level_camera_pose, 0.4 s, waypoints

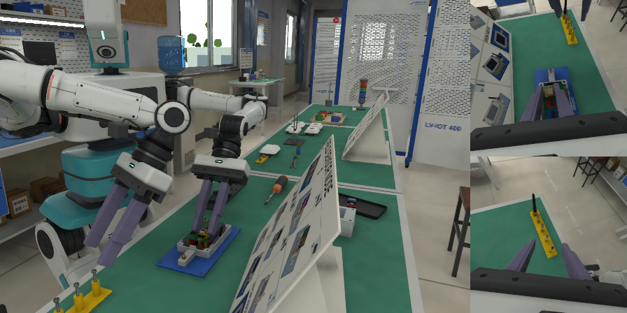R -231 325 518, -46 81 -36, -63 0 78, 64. L -66 371 680, -24 74 -62, -93 0 36, 27. Base. Camera 427, 0 29 96, 100 -1 0
R442581379454581464437500578064 L484593420476574438407500536027 B500500500

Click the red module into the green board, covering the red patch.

R442581380 L496580426495575434400501508027
